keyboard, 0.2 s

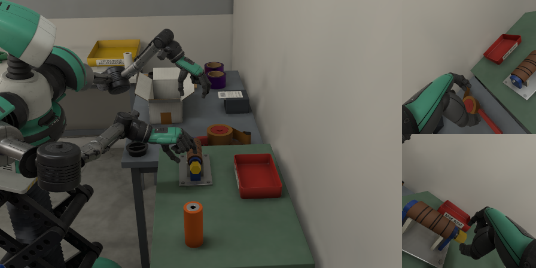R -58 698 1145, 49 87 2, 87 -49 4, 30, tips 15 16 124, 15 78 125, 6 44 74, -10 40 66, -21 39 60. L -38 618 1448, 0 100 0, -98 0 18, 66, tips 15 -7 124, 24 -87 125, 6 -87 125, -10 -40 66, -22 -39 59. Camera 819, -1 48 88, 100 1 0

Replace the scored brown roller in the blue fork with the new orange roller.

R> d1 f1 x1
